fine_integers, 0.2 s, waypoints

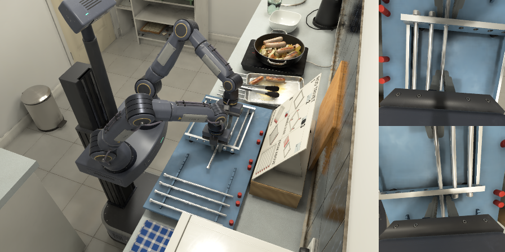R 481 19 97, 0 7 -100, 100 -1 0, 21. L 483 166 98, 0 -21 -98, -100 1 0, 9. Base. Camera 744 -814 1164, -29 62 -73, 92 38 -5
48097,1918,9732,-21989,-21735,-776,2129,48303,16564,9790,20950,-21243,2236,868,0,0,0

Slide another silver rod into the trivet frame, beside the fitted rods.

48100,1922,9738,-21972,-21744,-797,2368,48301,16538,9822,20941,-21239,2257,0,7,-9,4
